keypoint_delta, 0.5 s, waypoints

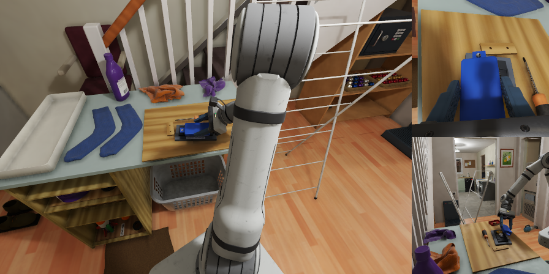R -33 490 551, -77 60 19, -3 -33 94, 52. Camera 567, 0 70 71, 100 0 0

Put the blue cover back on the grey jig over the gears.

R491496561502488455503532454
